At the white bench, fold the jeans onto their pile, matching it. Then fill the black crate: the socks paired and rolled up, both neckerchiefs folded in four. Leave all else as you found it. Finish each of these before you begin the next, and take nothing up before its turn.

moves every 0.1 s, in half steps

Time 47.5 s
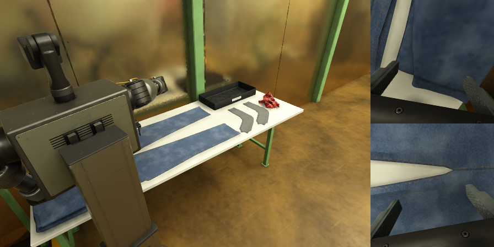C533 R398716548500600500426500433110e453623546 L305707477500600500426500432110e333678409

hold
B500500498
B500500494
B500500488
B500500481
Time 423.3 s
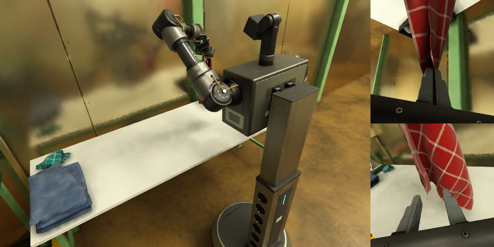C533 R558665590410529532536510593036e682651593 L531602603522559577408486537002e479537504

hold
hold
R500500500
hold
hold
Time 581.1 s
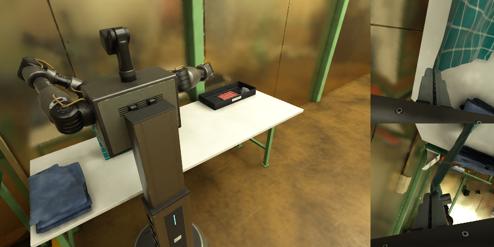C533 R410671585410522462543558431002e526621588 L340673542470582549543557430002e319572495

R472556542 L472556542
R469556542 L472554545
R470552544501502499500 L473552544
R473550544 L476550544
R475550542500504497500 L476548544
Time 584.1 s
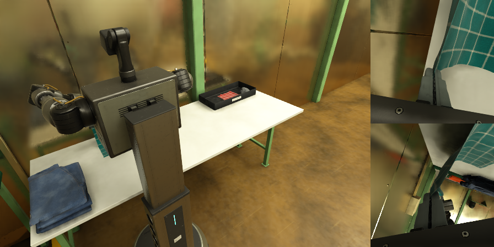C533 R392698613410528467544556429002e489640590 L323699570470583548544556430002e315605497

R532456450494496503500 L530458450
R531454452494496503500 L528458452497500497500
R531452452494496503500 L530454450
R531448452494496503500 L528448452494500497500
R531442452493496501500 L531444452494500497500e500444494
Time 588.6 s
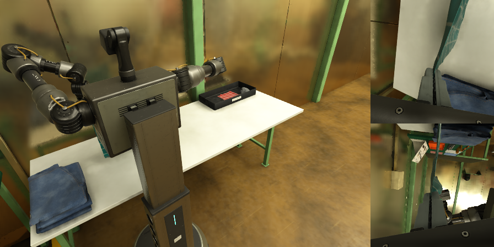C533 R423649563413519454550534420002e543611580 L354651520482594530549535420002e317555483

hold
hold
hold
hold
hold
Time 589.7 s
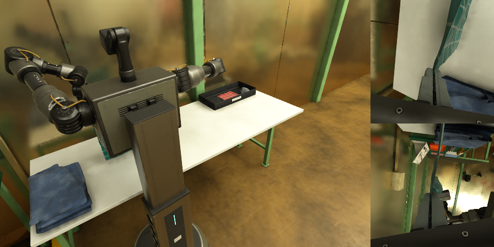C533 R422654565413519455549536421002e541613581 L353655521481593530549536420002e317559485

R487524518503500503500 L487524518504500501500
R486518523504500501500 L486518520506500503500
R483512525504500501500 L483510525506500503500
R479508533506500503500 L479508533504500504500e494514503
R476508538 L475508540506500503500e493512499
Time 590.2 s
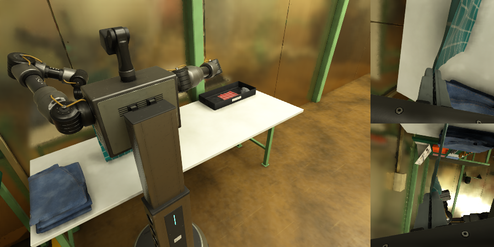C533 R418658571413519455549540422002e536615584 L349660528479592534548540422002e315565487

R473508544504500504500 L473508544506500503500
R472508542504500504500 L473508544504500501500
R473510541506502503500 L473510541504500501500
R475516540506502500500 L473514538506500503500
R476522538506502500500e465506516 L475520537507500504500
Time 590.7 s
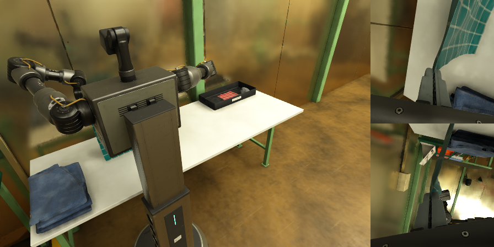C533 R412661582412519456548544424002e528618588 L342663539477590537547544424002e312570487

R476530538507502501500 L476530538
R475536540507502501500 L477536540504500504500
R475542540507502501500 L476542538507500504500
R475544540506502503500 L476544538507502504500
R475544537506502503500 L476544538506502503500
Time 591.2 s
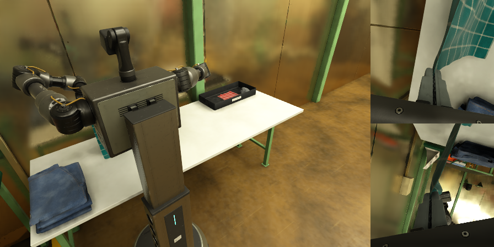C533 R406669591412520458546549426002e518622591 L337671548474587541546548426002e311580490

R476544535507502501500 L477542537506500503500
R476544535507502499500 L477544537506500503500
R477544537507504499500 L479544535506500503500
R477546537507504499500 L477544537506500503500e503538511
R477546537507504499500 L477544537506500503500e504536510
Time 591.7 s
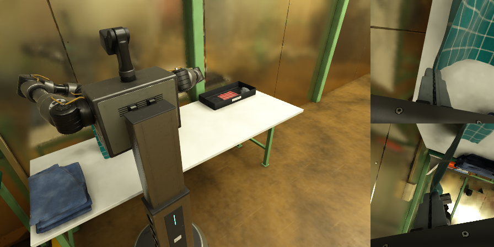C533 R400682601411522461545553428002e508629592 L330683558472585545545553428002e311591492

R476544535507504499500 L477546534506500503500e504538510
R476546535507504499500 L477546534506500503500
R477544534506504500500 L479542535
R477542534506504500500 L479540535504502501500
R477538534506504497500 L479538535504502501500
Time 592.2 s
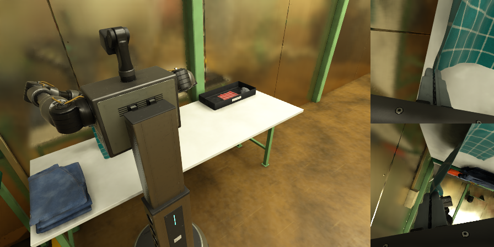C533 R394693611410525464543557430002e495637591 L324695568470583548543556430002e313600495

R477536534504504496500 L479536533
R476534535504504496500 L479534533
R477534534504504496500 L480532534
R479532535503504494500 L479530535
R480528531503504494500 L480526531
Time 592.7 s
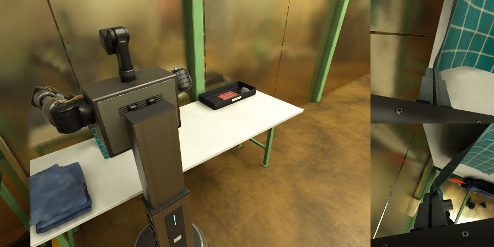C533 R388702620410529468543557430002e480643588 L319704577470582549543557430002e316608498

R486516520 L487516518
L496506507
hold
hold
hold
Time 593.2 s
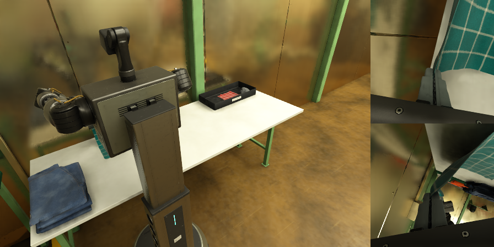C533 R387704622410531469544557430002e474644587 L317706579470582549543557430002e318611499

hold
hold
R500500500
hold
hold
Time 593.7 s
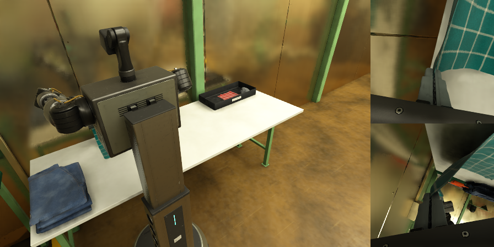C533 R387704622410531469544557430002e474644587 L317706579470582549543557430002e318611499

hold
hold
hold
R508500483513496499500 L510498484501500501500
R520498466524490496500 L521498467503500503500
R530498459528488494500 L527500459504500504500
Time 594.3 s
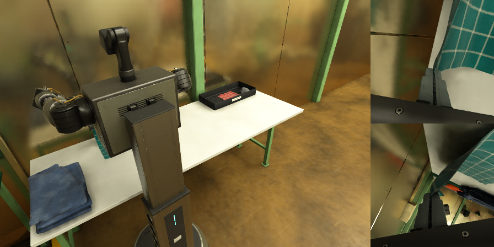C533 R389704618412536469547563438002e480641589 L320706575469581550542559431002e317610498

R530500456530488493500 L528500458506500503500
R528502458530488493500 L527502459504500501500
R525504458530486493500 L525504460504500501500
R527510456527486493500e524454516 L525510460503500503500
R530516456524488493500e520464511 L528516460504500504500
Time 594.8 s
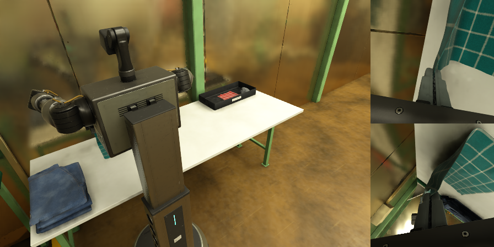C533 R396706607418549470557572461002e492629594 L327707565468578553541562433002e313610494

R530526456525490494500 L528528458
R530536456525490494500 L528536458506500503500e490548479
R528544455524488493500 L527544459e493554479
R527548456524488493500 L525548458506500503500e501552484
R524546459525490494500e514514494 L524546462e506542492
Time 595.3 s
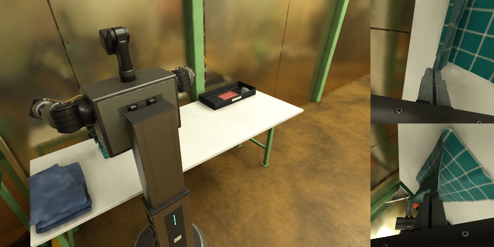C533 R402715597423558474563575481002e495626595 L333716555466576556540565436002e312620491

R525546460524490496500 L525544463506500503500e501546484
R525540463521490496500e516518493 L524538465e500550477
R523536466518492496500e516520493 L523536463503500503500e500544480
R520534466516494496500e514520491 L520532466503500503500
R518532467516494496500 L520532469504500501500
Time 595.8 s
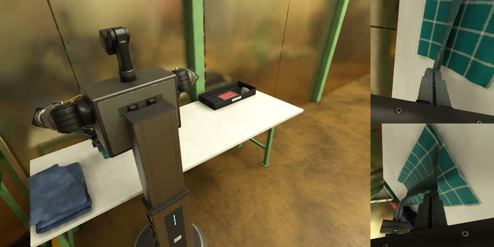C533 R408726587427566480567574500002e499631593 L339726545464573558538568438002e313631487

R520534469516492496500 L520530472504500501500
R520534472516492496500 L520530472503500503500
R517532472514494497500 L518528473503500503500
R516530473514494497500e514524489 L516526476504500501500
R510518484 L507516484
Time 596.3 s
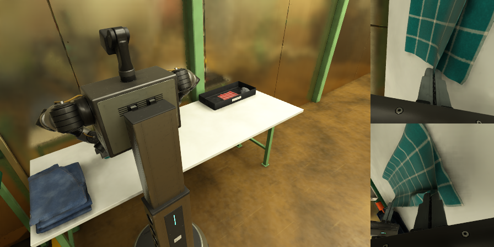C533 R413734580431570485569571514002e501635591 L343734539463571560538571440002e316636489

R506506494504498499500 L503506494
hold
hold
hold
hold
R503504494 L503504497
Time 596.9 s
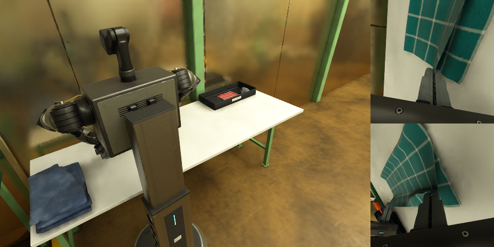C533 R413734580431571485569571515002e502636591 L343734539463571560538571440002e317636489

R507508487 L504508493
R511512483 L507510490
R510510484 L506510489
R510510484 L504510490
R510510484 L504510490
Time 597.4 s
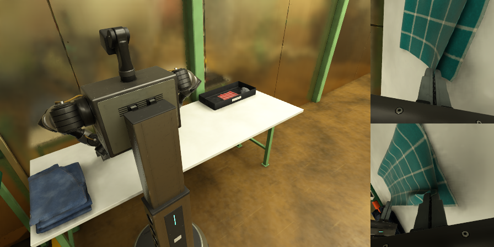C533 R415737576431571485569571515002e503638589 L345736536463571560538571440002e318637490

R511512483 L506510492
R510510484 L506510492
L503506494
hold
hold
hold
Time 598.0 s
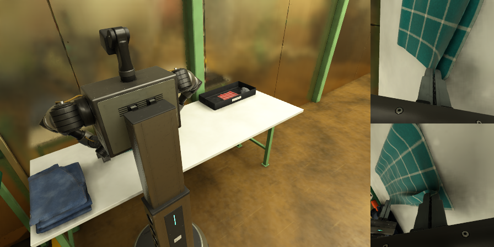C533 R417738574431571485569571515002e504640589 L346738535463571560538571440002e319638490

R501500499500500500511 L500500500500500500511
hold
hold
hold
R504500501 L501500496
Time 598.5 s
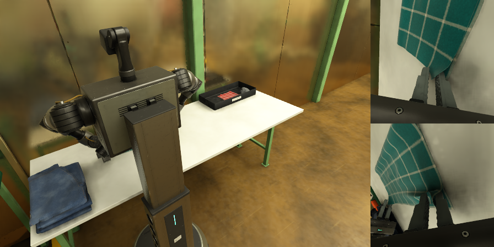C533 R417738573431570485569571515013e504640588 L346738535463571560538571440013e319638490

R511500503 L506498486
R518498504 L511498480
R520496503 L511496480
R520496503 L511496483
R517494503 L511494483
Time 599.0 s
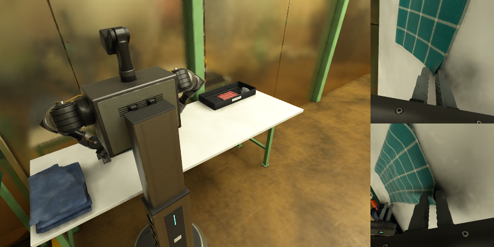C533 R421738574431571485569571515013e508639588 L348738530463571560538571440013e319639490

R514486503500500500506 L511488486500500500506
R513474504 L511476489
R513458504500500500512 L510458490500500500512
R508442503 L511442491
R507446501 L508448494
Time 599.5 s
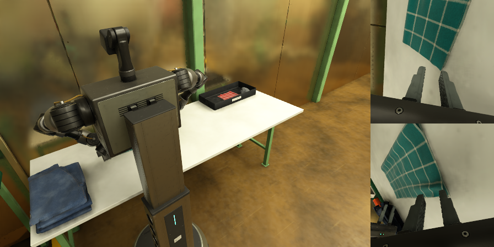C533 R424728575431570485569571515025e513633589 L351728528463571560538570440025e314639484

R501468501 L503470497
hold
hold
hold
R496496496494514497500e499498501 L503496511499494496500
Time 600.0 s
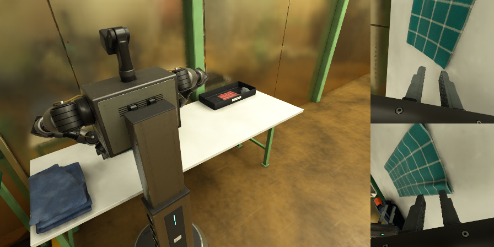C533 R425726576431571485569571514025e515630590 L351726528463571560538570440025e312640480

R489490492492530494503 L500490520497486492503
R486488489490538493500 L494488523497482489500
R486490489490538493500 L492488525499482490500
R487492493489538494500 L494488528499482490500
R489494494489536494500 L499488530497480489500
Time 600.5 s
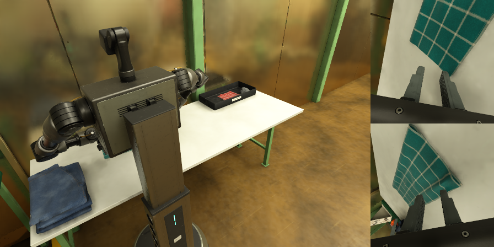C533 R421724573433574501573567484028e515632589 L350723535461576552553564445028e315661460

R487494493489536494500 L500490528497480489500
R486494489489536492500e476508504 L497490525499482490500
R483494489489538492503e469506506 L499490527499482490503
R486494492490538493500e469508506 L499494527499480490500e565544497
R486496492490538493500 L501496527496480490500e564538504
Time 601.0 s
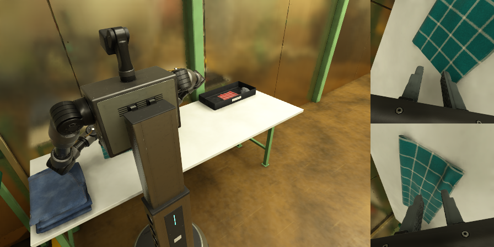C533 R418722571440579515566559454031e509634590 L349722541461582543568557454031e333678454

R487498490490538493500 L503494525496482490500e557530514
R486498489489538494500 L506492528499482490500e552518527
R487498487489536494500 L504496527499482490500e547512532
R486498489489536492500 L503498525497480489500
R486500489489536492503 L506498525497480489503
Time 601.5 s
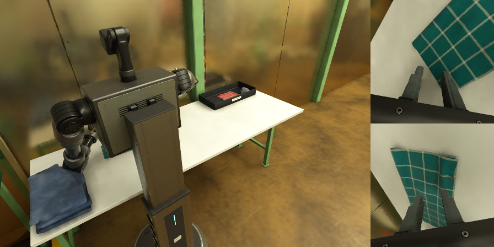C533 R414722568451584524550550430031e498636591 L351721548463587534580548464031e347683460

R484500487489538492500 L506498525499482490500
R486500486489538492505 L507498527497482492505
R486500489490538493500 L506498525496482490500
R486502489489538492500 L509498525497482489500
R487502487489538492500 L509500525497482489500
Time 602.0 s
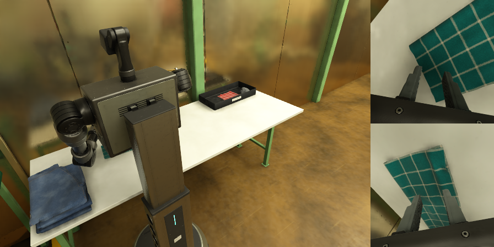C533 R411722565465589529527540412036e479638590 L352721555467591525589539477036e355683468

R486502486489538492500e407500483 L510500524497482489500
R486502486489538492500e408490482 L510500524497480489500
R486502486489538492503e405474482 L511498525499480490503
R486502483490538493500e412470483 L511500525499482490500
R484500484490538496500e424470483 L511500525499482490500
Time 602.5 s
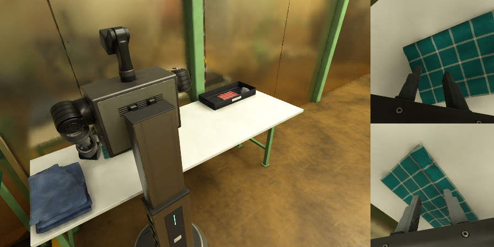C533 R407722561479593530498530405039e456635587 L355721561472594518595530491039e361679477

R480502483490538501500e435470483 L513502527501482490500
R476504484492538506500e449480483 L516504530504482490500
R470506484492538508500e462498479 L518506532507482490500
R467510484492538508500e465502479 L520510534504482490500
R465512484493538510500e466508477 L523512537504482490500
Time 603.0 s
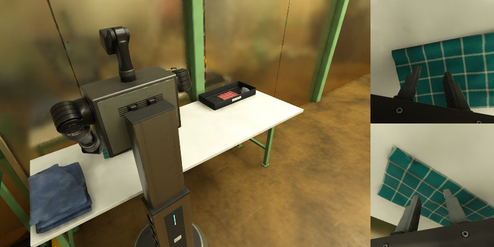C533 R399724557484594529464522409039e444631582 L360723569478596517597521508039e363675484

R463512486493538510500e469510477 L524512538506482489500
R465514484492538508500e477520477 L523516534507480490500
R463516486493538510500e480522477 L523516534506480492500
R465516487493536510500 L521520532506482492500
R469516489494534508500 L521516530504484490500
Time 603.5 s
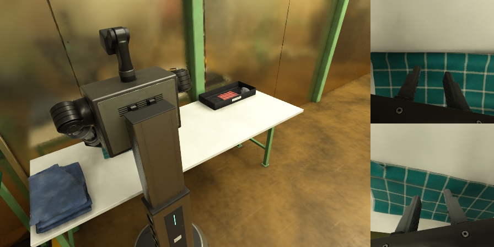C533 R390728554486595528435512425039e438636576 L365727578483597518596512525039e366670492

R482510493494522506500 L513512518504488493500
L506502508503496497500e496490510
R499500499499504501503 L501502501501498499503e489490509
R490508496499514504500 L506508508501494496500e496486513
R482514493496526507500e507540482 L511514514504488493500e501484518
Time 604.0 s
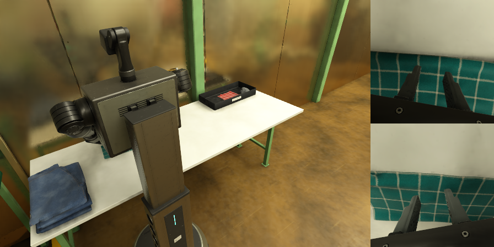C533 R387730553486595527425508434042e436638574 L367729581486597519595508531042e366667495

R483510494497522506500e511542483 L511510514503490494500e497480520
Le489478517
R500500500 Le484478516
R499502499499502501500e506510497 L499502499501498499500e486480514
R493508496496516504500e520542486 L501508504503492494500
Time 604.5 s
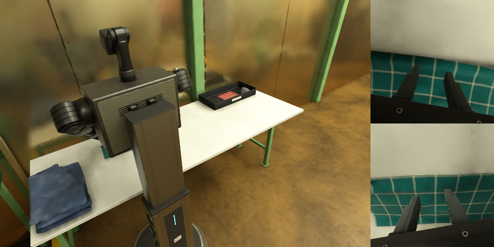C533 R386731553486595527419505441042e438644572 L368731582487597520593505536042e364661500

R490514496494528506500e530568473 L506516508503486492500
R494520497496528507500e528564472 L508518508503486492500
R499518501497520506500e520542480 L504518504503490494500
R499518501 L501520501
R500520500 L500520500
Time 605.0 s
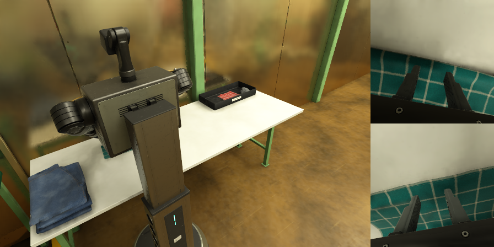C533 R384735552487596526410500456042e443656566 L369736584490597520590500544042e365661501

R500522500 L500520500
R500522500 L500522500
R500522500 L503524500
R501520499 L500522500
R500512500
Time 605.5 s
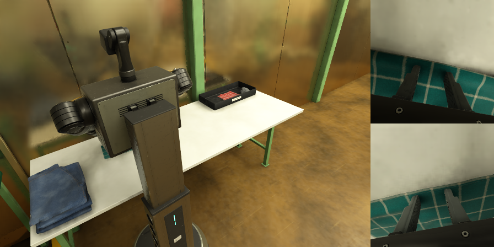C533 R385741552487596526410500456042e445658565 L369741584490597520590500543042e367659502

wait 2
L500502500
hold
R500502500500502500495 L500502500500500500495
hold
R500502500500500500500
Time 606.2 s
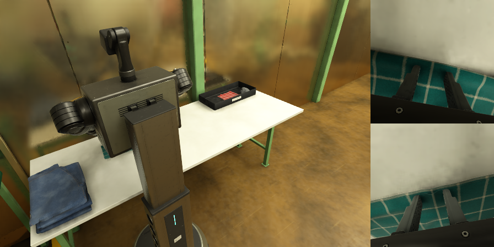C533 R384741552487596526410500456037e445659565 L369741584490597521590500543040e367659503

hold
R500502500500500500494 L500502500500500500494
hold
hold
hold
R500502500500500500495 L500502500500500500495
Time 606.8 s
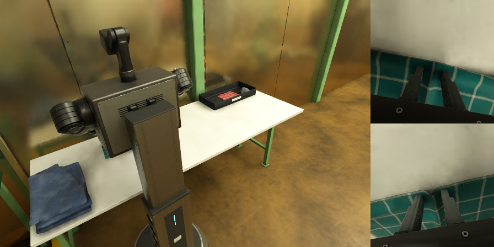C533 R384741552487596526410500456031e445659565 L369741584490597521590500543031e367659503

hold
hold
hold
R500502500500500500495 L500502500500500500494
hold
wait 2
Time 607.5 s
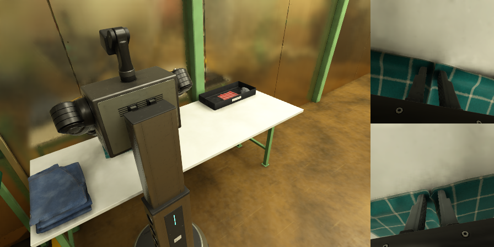C533 R384741552487596527410500456021e445659565 L369741584490597521590500543020e367659502

R500502500500500500494 L500502500499500499495
hold
hold
hold
R501502499499498499495 L500502500500500500495
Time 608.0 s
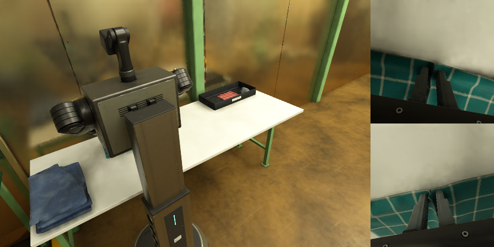C533 R384741552487595527410500456015e445659565 L369741584491598520590500543016e367658503

hold
R501502501500500500500
hold
hold
R500502500500500500497 L500502500500500500497
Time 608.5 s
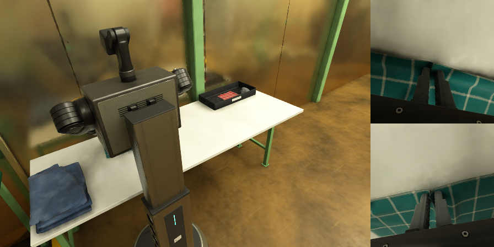C533 R384741552487596526410500456011e445659565 L369741584491598520590500544011e367658503

hold
R500502500500500500495 L499502499500500500495
hold
hold
L500502500
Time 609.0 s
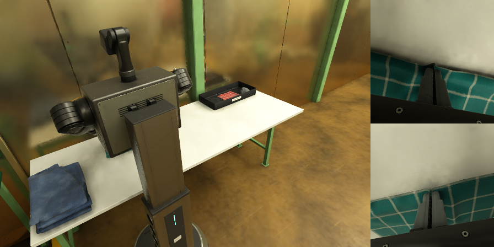C533 R384741552487595527410500456002e445659565 L369741584491597520590500543002e367659503

hold
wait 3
Le497484511
Le496468521
Le500460528
Le507458530
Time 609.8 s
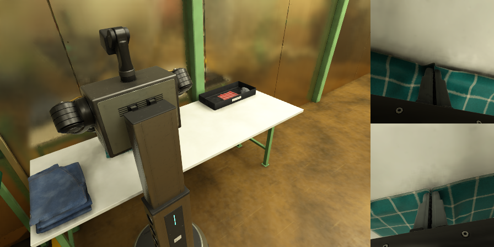C533 R384741552487595527410500456002e445659565 L369741584490597520590500543002e367654506

Le516458530
R501496501499496499500 L497494500500496500500e513462527
R503476503499490496500 L492474500500490497500e490472516
R504458507499484496500 L486456500499484496500
R504448507499482496500 L483448497499482496500
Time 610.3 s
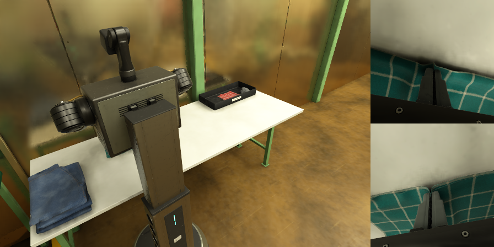C533 R385736553487596525413501451002e445656567 L368737584491598520587499549002e365646511

R504452507500482494500e489458528 L483450494500480497500
R504452507500482494500e483446531 L484448496500480497500
R504454510500482494500e483442531 L486450497501480496500
R504456510497480494500e487442530 L486454497500482494500
R504460513499480493500e489442528 L484458496500482494500
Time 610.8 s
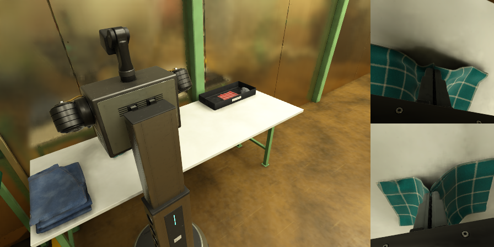C533 R386726555486596523421504438002e442644575 L365726583490598519579496562002e356645509

R504460513500480494500e489440525 L486460494501480496500
R504462513503478494500e489440523 L487462493501478496500
R503462514504476493500e486438520 L487464493503476494500
R504464516504474493500e486436517 L486464492504474493500
R503464517506474494500e486434514 L484464490506472492500
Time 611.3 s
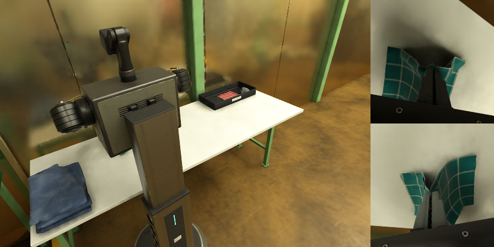C533 R387716558487597522435509424002e439629580 L361716581492598519565491575002e351645507

R503464517507472493500e487434513 L486464489506472492500
R501466518507472493500e487434510 L484466487507474493500
R503466520507474493500e490436507 L487468490507474493500e476498490
R503468523507474493500e493442507 L486468492507474493500e462472499
R503468523507474493500e499454507 L486468492506474492500e451454501
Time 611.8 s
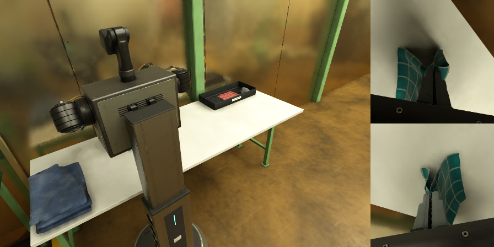C533 R388706564487596525458518411002e436612583 L357706579493597524543481588002e344644504

R501472524507474493500e506466508 L486474489503474492500e452456497
R500474523507474493500e507472507 L486476489504472490500e459466496
R499478524507472493500e507474507 L487478490506474492500e466476492
R499480524507472493500 L489480492506474492500e472482492
R496482524507474496500 L489480494507474493500e475484492
